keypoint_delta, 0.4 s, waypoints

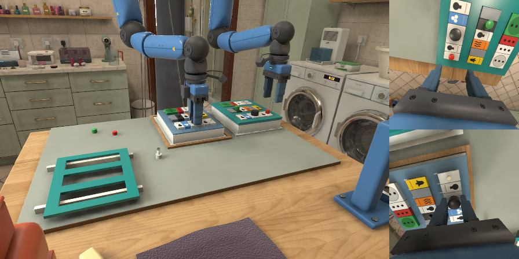R 9 307 765, 1 100 0, 35 0 -94, 32. L 298 263 888, 0 100 -1, -35 1 94, 58. Base. Camera 386, 1 41 91, 100 -2 0

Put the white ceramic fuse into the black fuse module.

R500498500496500511504501489 L499500501501499499501499499 B500500500
